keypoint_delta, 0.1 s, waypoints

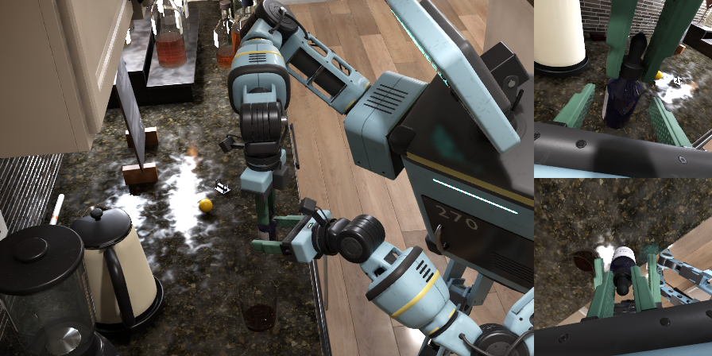R -57 845 1067, -2 100 0, 39 0 92, 22. L -54 897 1069, -81 30 50, 52 0 85, 72. Camera 1039, -4 58 81, 100 7 0

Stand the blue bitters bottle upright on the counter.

R480510520504500508496500492 L550480470500501500500499500
